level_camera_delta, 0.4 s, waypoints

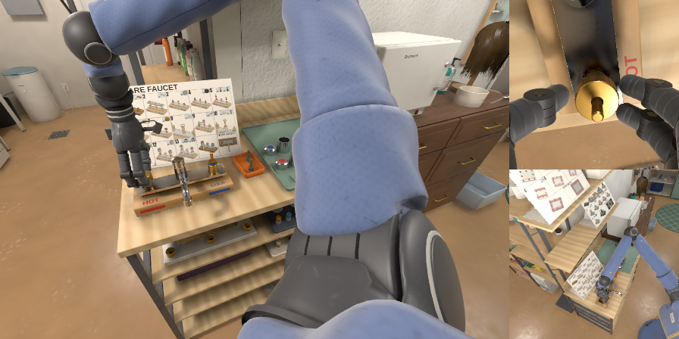R -325 415 517, -1 100 0, 16 0 -99, 46, tips 0 -35 177, 15 33 179, -15 34 178. Base. Head -56 37. Camera 520, 0 61 79, 100 0 0

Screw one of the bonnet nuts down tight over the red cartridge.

R499500498501408500499t500500499i500500500m500500500
